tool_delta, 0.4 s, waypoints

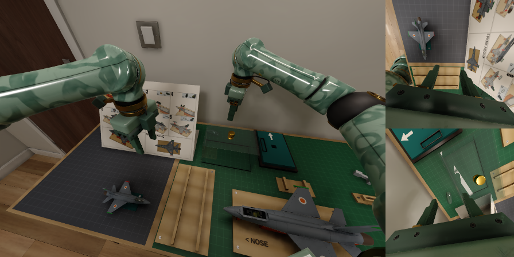R 161 324 440, -1 100 0, -44 -1 -90, 60. L -137 306 267, 1 100 0, 40 -1 92, 50. Base. Camera 1287, 0 68 73, 100 0 0

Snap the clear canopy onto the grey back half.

R501500500500500500501 L499500499500500500500 B511512526
